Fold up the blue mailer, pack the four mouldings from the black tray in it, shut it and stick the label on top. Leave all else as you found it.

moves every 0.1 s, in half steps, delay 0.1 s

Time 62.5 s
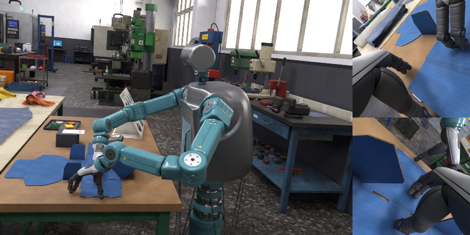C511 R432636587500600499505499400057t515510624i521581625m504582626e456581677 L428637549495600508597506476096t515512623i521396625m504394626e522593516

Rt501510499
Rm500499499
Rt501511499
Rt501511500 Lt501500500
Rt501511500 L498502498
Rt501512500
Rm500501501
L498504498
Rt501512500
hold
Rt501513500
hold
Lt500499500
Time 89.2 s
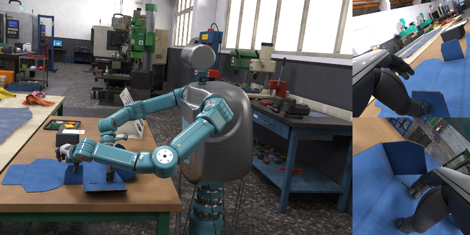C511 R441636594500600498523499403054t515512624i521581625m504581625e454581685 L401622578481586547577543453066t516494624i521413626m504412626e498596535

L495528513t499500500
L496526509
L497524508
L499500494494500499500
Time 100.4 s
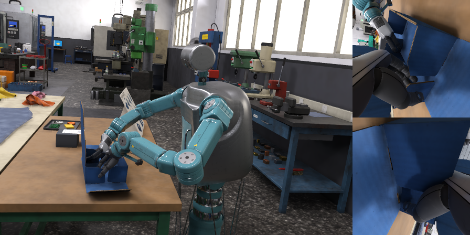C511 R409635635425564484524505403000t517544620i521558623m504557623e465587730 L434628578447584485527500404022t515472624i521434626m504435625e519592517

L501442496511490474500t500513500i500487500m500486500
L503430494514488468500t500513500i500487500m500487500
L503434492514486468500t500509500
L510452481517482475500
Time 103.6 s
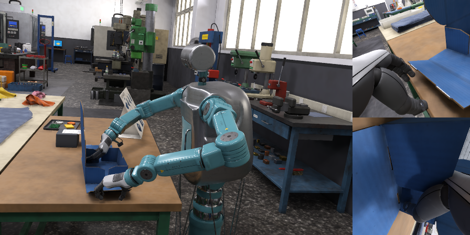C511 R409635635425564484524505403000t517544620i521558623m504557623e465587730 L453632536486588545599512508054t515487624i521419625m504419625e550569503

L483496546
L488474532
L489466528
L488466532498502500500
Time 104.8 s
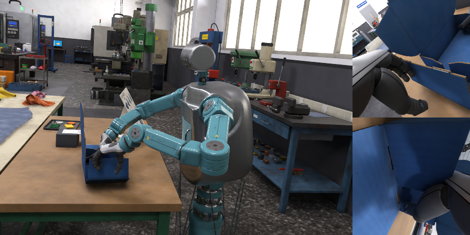C511 R409635635425564484524504403000t517544620i521558623m504557622e465587730 L445614558487597519596517479054t515488624i521419625m504419625e536578506

L478486545482532511500
L481494539487532514500
L482504533495532517500
L483510527498532522500
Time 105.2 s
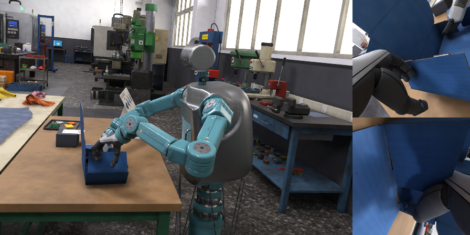C511 R409635635425564484524505403000t517544620i521558623m504557623e465587730 L441610567482598508587519455054t515488624i521419625m504419625e526581509

L483514523500532524500
L483514523502532523500i500498500
L482516521502532521500
L483516517500534520500
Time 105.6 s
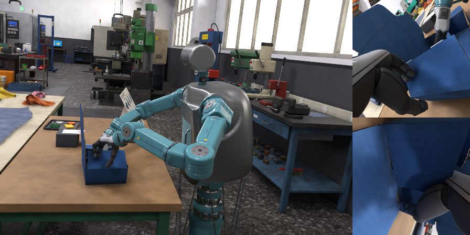C511 R409635635425564484524505403000t517544620i521558623m504557623e465587730 L437612573469594514570532436054t515488624i522419625m504419625e526584510

L483516515500534520500
L481516513501536518500
L481516515501536518500i500501500
L483516517499536518500
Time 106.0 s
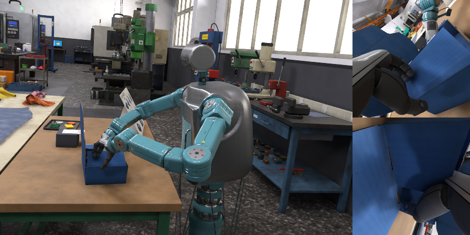C511 R409635635425564484524505403000t517544620i521558623m504557623e465587730 L433614576460589524546542422055t515488624i521417625m504419625e524587512

L490518523490534510500
L497520526483532503500t500498500i500502500m500502500
L496526520479520494500t500495500i500503500m500501500
L494530509476506487500t501488499i500507500m500503500
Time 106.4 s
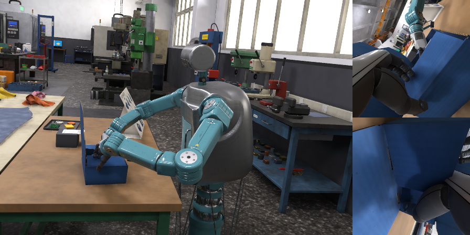C511 R409635635425564484524505403000t517544620i521558623m504557623e465587730 L431618581460587529522540411054t515487624i521419625m504419625e518591517

L493532503475498483500t501483498i500511499m501505500
L492532499477494483500
L492532501480492486500t502486498i500510499m500505499
L492532501482494488500t501487498i500509499m500505499
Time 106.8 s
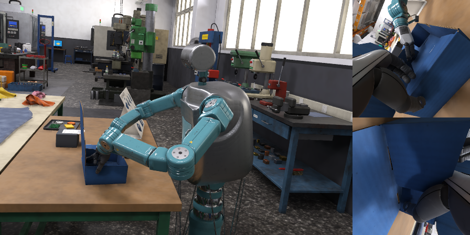C511 R409635635425564484524505403000t517544620i521558623m504557623e465587730 L431623581469594514524522405040t515479624i521425625m504424625e511589519

L492534499484496489500
L494532499484496489500t502486498i500507499m500504500
L496528499487496492500t502485497i500507499m500504500
L496520499491496494500t502485497i500507499m500505500
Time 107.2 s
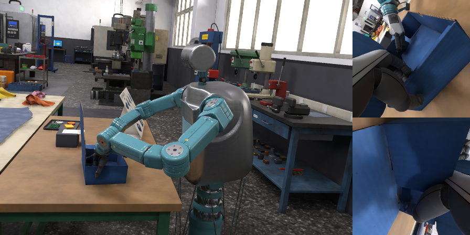C511 R409635635425564484524505403000t517544620i521558623m504557623e465587730 L430629580477597501528508404028t515474623i521433624m504429624e507588521

L498518498494498497500t502484496i499507499m500505499
L498514498t502484496i499507499m500505499
L499516496496500497500t502483495i500509498m500504499
L499518496t502483495i500511497m500504499
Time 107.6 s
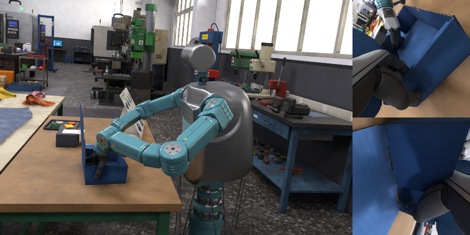C511 R409635635425564484524505403000t517544620i521558623m504557623e465587730 L430630579479598496530503405020t515469623i521435624m504435624e506587522

L499520494t503482494i500513496m500505499
L502520490496498499500t503481494i499514496m500505499
hold
Lt503480493i499515496m500506498
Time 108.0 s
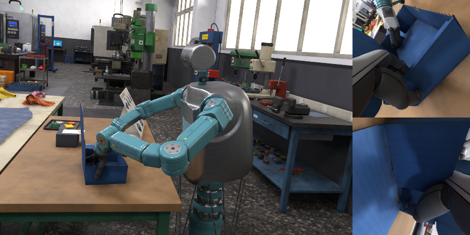C511 R409635635425564484524504403000t517544620i521558623m504557623e465587730 L430630578479598495530502405018t515468623i521435624m504435624e506587521

L499518492
Lt503479492i500516495m500507498
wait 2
Rt500506498i499495499m500499500
Rt499500500i500499500m500499500
Rt500499500i500501500m500501500
Rt500498500i501502500m500502500 Lt503479492i499517495m501508497
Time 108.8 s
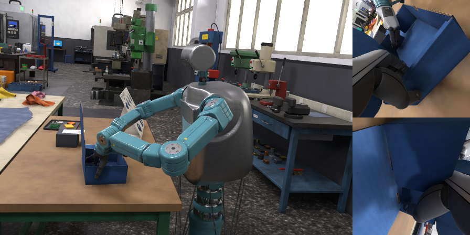C511 R409635635425564484524504403000t516544620i521558624m504557623e465587730 L430630578479598495530501405017t515467623i521435624m504435624e506587521

Rt500498500i500502500m500503500
Ri500502500m500503500
Rm500501500
Rt501500500i500499500
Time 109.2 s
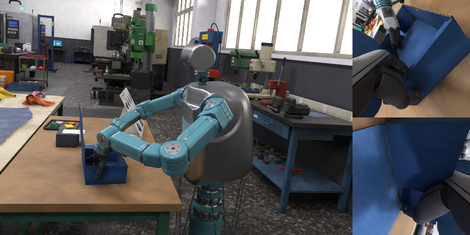C511 R409635635425565485524505403004t516541621i521560624m504560623e465587729 L430630578479598495530501405017t515467623i520435624m505435624e506587521

R499494504500498502500t501499500i500499500m500501500
R499452506500496490500
R497410506499494482500t500499500
R497392506501494474500t499495501i500502500m500502500
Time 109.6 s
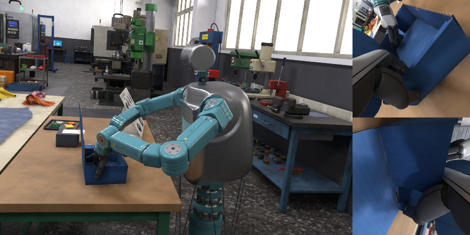C511 R409631636429568485525505403005t517540621i521560624m504561623e463582730 L430630578479598495530501405017t515467623i520435624m505435624e506587521

R502398500502494468500t499488503i500508501m500507502
R507412493504496466500t499481503i500514501m500513502
R520438479506496467500t499478503i500518502m500517502
R533470463509498465500t499484501i500513501m500513501
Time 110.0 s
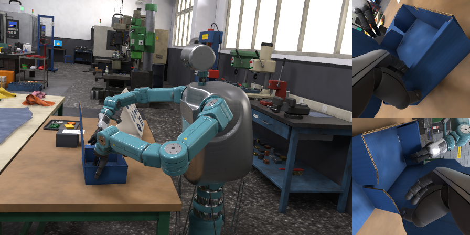C511 R411611636445582483529500404024t516529623i521567625m504568624e458566730 L430630578479598495530501405017t515467623i520435624m505435624e506587521

R543492455511498463500i500508500
R545500453511500463500t500496500m500503500
R543500453509500465500
R544500451509500463500e482492442
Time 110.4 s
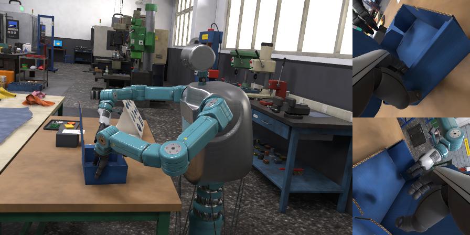C511 R420607628469594489530499405052t515513624i521581625m504581625e453562720 L430630578479598495530501405017t515467623i520435624m505435624e506587521

R544502451511500463500
R544504451510500465500 L499518492498500498500
R533504463507500473500
R515502483503500486500 Lm500509496
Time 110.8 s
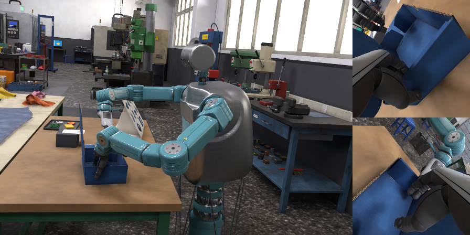C511 R431607618494600496530498405054t515512625i521581625m504581625e450562708 L430630578479598495530501405017t515467623i520435624m505435624e506587521

R503502494501500496500
hold
hold
hold
